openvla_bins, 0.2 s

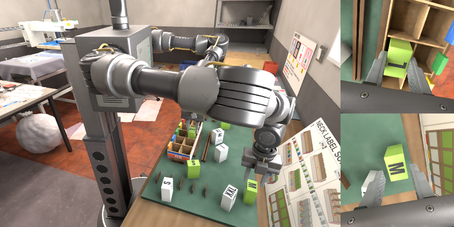R 294 234 643, 1 86 51, 93 18 -32, 42. L 112 85 935, 1 86 51, -94 -16 29, 33. Base. Camera 648, -1 -86 -51

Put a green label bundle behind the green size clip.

128 128 128 128 128 128 97 128 131 130 128 128 128 55 128 128 128
